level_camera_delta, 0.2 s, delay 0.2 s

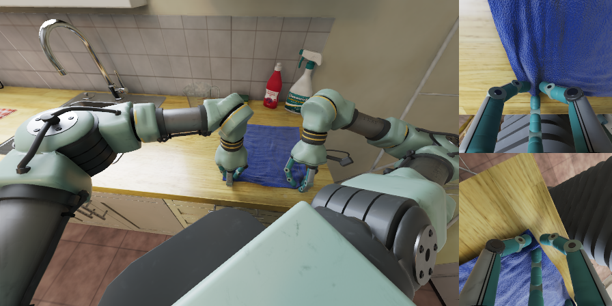R 226 433 253, -3 93 -37, -91 -18 -38, 18, tips 0 -17 146, 15 8 147, -14 10 146. L 5 434 281, 0 100 -3, 92 2 39, 18, tips 0 16 147, 15 -9 147, -15 -9 147. Camera 451, 0 74 67, 100 0 0

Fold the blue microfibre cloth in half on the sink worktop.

R494504503500500500487t500506501i492495500m504495501 L504503502500500500482t500492500i494505500m506504500
